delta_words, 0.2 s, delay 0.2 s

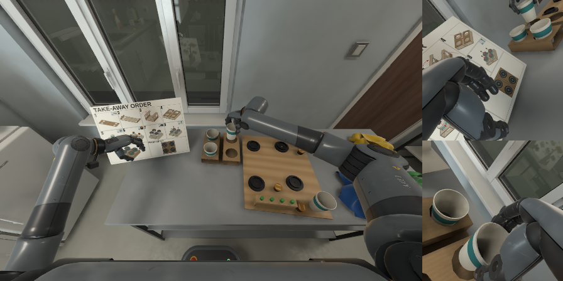R 118 526 548, 0 100 0, -46 0 89, 57, tips 17 10 124, 27 84 125, 6 82 125, -13 40 63. L -340 521 379, 21 97 13, -60 23 -77, 44, tips 17 -17 124, 26 -77 124, 6 -77 124, -15 -77 121. Base. Head 0 49. Camera 654, 0 75 66, 100 0 0

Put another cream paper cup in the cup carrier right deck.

R down 4 tipaway 0 close 15t500505500i500499500m500498499r500501499 L right 1 up 1 open 1t500500500i500501500m500501500r500500500 E500500
